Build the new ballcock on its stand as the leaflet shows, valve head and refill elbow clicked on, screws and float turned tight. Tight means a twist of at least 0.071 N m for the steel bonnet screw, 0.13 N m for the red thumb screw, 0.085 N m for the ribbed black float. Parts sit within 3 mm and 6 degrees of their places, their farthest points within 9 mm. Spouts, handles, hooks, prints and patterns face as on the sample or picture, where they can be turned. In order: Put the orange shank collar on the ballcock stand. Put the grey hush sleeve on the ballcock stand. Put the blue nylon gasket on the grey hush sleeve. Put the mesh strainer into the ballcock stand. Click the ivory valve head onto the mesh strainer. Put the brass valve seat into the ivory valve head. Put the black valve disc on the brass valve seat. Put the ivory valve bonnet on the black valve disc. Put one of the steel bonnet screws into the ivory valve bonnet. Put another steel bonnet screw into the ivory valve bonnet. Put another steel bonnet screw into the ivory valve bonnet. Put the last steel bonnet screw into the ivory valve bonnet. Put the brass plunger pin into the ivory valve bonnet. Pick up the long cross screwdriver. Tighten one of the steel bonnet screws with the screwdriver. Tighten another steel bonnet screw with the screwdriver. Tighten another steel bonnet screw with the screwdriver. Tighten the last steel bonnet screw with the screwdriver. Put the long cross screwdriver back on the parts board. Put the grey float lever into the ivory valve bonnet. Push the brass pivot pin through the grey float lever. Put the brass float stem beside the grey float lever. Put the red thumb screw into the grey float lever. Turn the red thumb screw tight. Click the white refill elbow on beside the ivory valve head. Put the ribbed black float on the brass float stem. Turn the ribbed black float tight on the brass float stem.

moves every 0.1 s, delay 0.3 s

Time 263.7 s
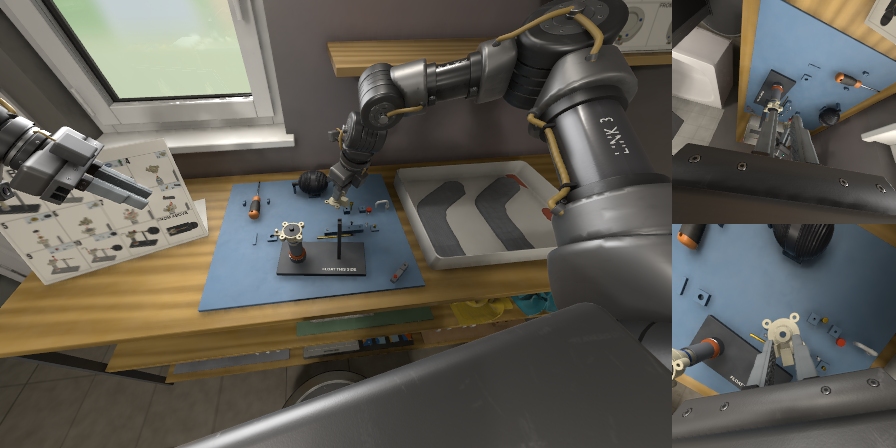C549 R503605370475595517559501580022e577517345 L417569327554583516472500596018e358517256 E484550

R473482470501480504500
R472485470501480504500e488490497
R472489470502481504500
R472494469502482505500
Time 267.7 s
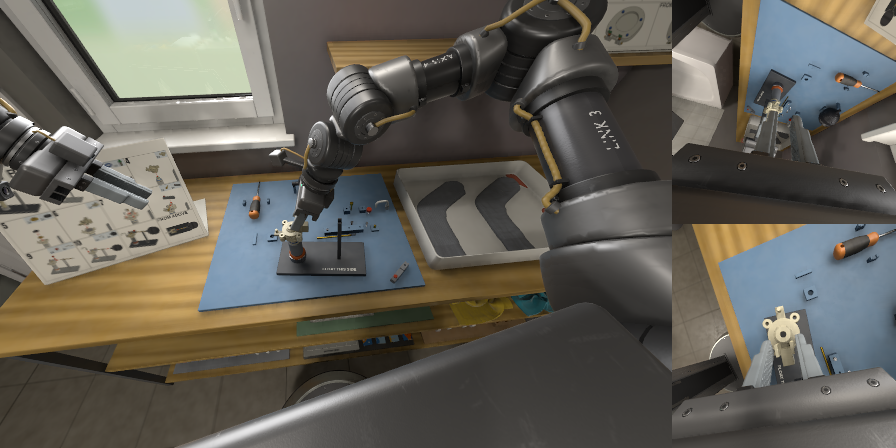C549 R478599340457590500500500600029e567516346 L417568327554583516472500596018e358517256 E484550

R520486525497507492500
R526506533496509488500
R527526534496511487500
R523542528496512486500
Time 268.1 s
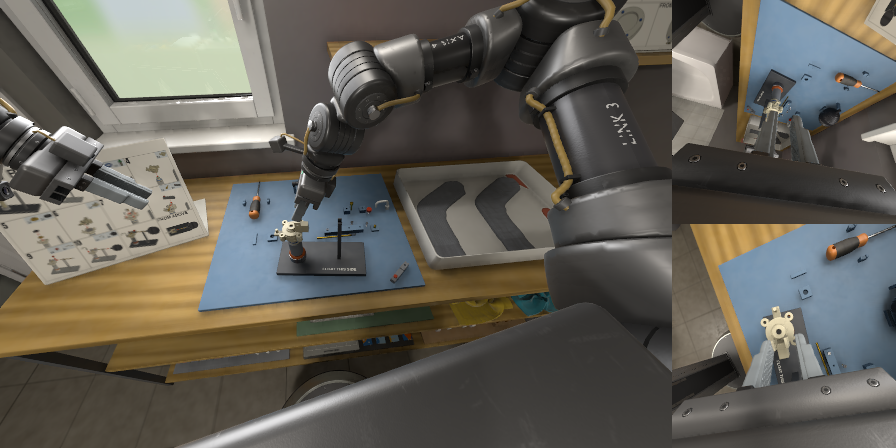C549 R482592346462593500506502600029e569511344 L417568327554583516472500596018e358517256 E484550

R519548523497512486500
R516552518498512485500e469521507
R515551516499512486500
R512546513500511488500
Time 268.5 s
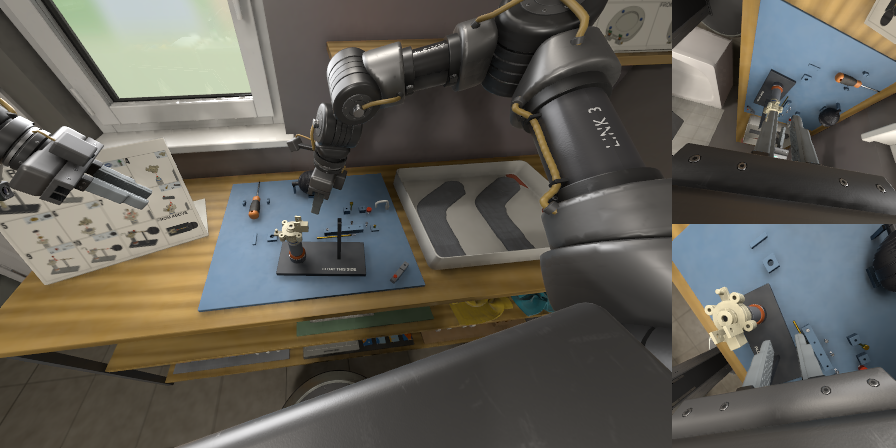C549 R492607357481598499522505597029e562517346 L417568327554583516472500596018e357517255 E484550

R510538510500509490500
R506522505500505494500
hold
hold
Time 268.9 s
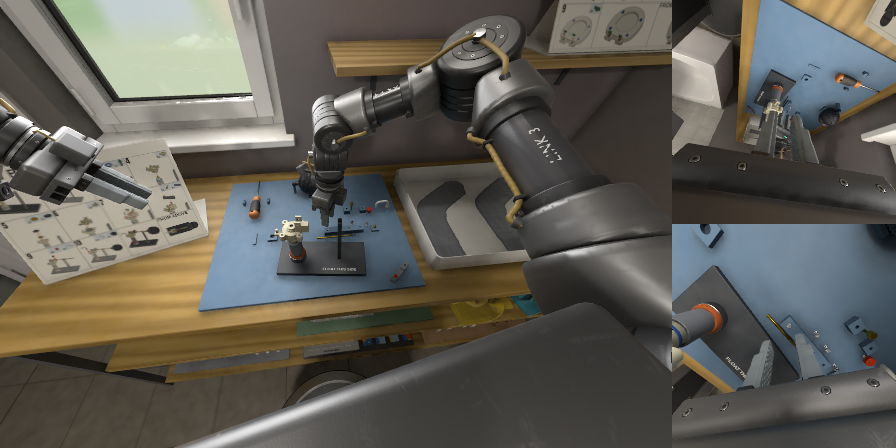C549 R497624363497600499536502593029e553524348 L417568327554583516472500596018e358517256 E484550

hold
hold
R500500501
hold
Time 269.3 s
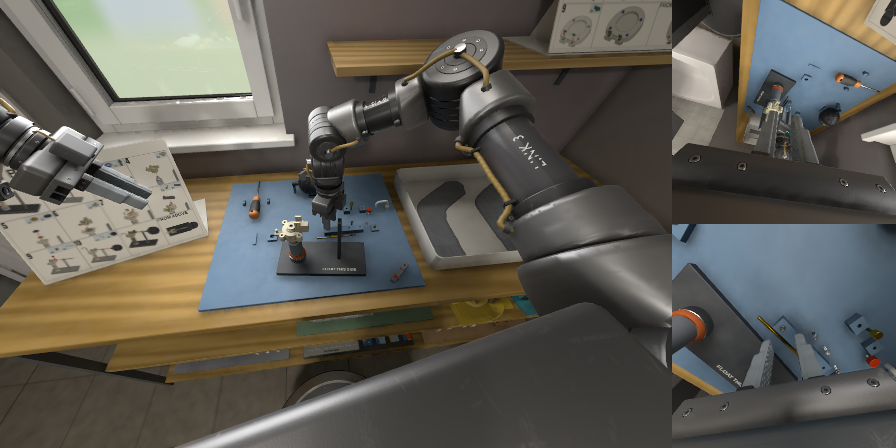C549 R498627364500600499539500592029e550528348 L417568327554583516472500596018e358517256 E484550

hold
hold
R497507501500500500493
R494514502
R494517502
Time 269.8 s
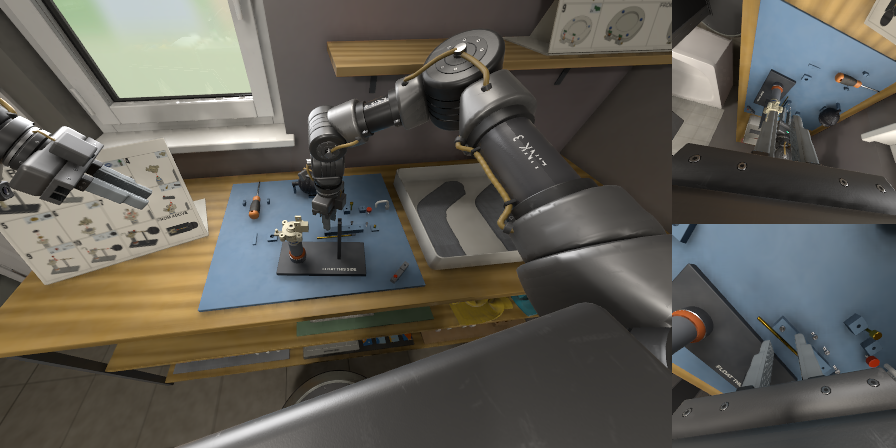C549 R498627364500600500539500592029e550528348 L417568327554583516472500596018e358517256 E484550

R497515501501500500492
R499511501
R500508500
hold
